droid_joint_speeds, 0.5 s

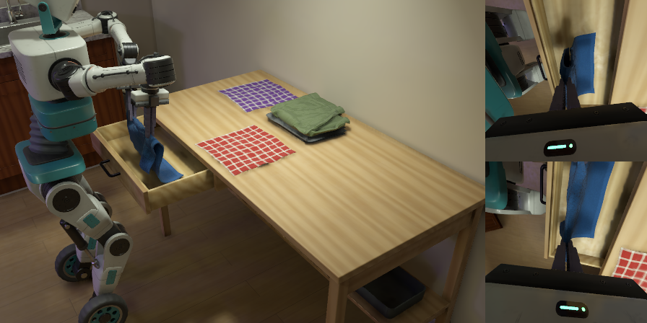R joints 110 50 -117 132 101 -78 -14, 288 -204 898, -16 -6 -98, 99 1 -17, 4. L joints 92 17 -97 115 -83 72 8, 286 -32 899, -16 -18 -97, 99 1 -17, 4. Torso joints 351. Base. Camera -255 -1770 1771, 44 73 -53, 85 -53 -2

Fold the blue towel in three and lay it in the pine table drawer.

[-0.14, 0.01, -0.08, 0.08, -0.13, 0.09, 0.07, 0.98, -0.09, -0.02, -0.12, 0.07, -0.07, -0.13, 0.07, 0.98, -0.001, 0.000, 0.000, 0.000]
